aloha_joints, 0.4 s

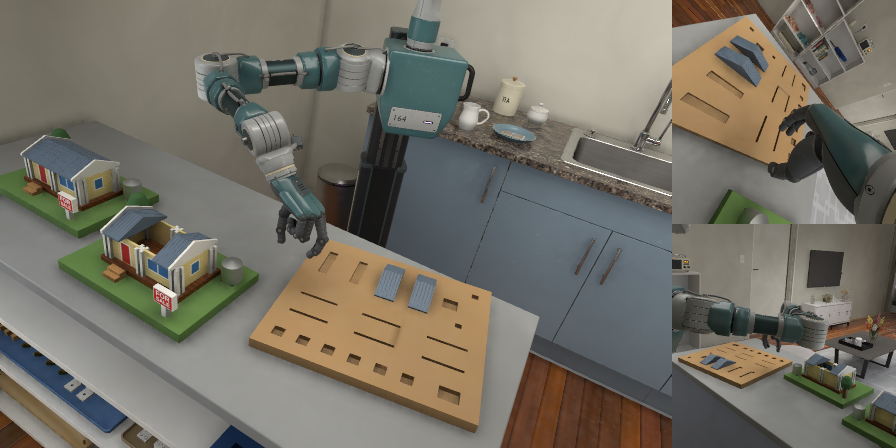R joints 73 70 -75 101 99 -55 -41, 538 -252 993, 14 -8 -99, 44 90 -1, 54, tips 15 12 125, 24 81 126, 6 81 126, -10 40 66, -22 39 60. Torso joints 729. Base. Camera 1323 -265 1538, -85 9 -53, 1 99 15
[1.271, 1.223, -1.313, 1.769, 1.730, -0.961, -0.722, 0.56, 0.015, 0.012, 0.125, 0.024, 0.081, 0.126, 0.006, 0.081, 0.126, -0.010, 0.040, 0.066, -0.022, 0.039, 0.060, 0.729, 0.000, 0.000, 0.000]

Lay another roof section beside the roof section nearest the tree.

[1.296, 1.088, -1.402, 1.969, 1.395, -0.865, -0.361, 0.56, 0.015, 0.013, 0.124, 0.024, 0.081, 0.126, 0.006, 0.081, 0.126, -0.010, 0.040, 0.066, -0.021, 0.039, 0.059, 0.728, 0.000, 0.000, 0.000]
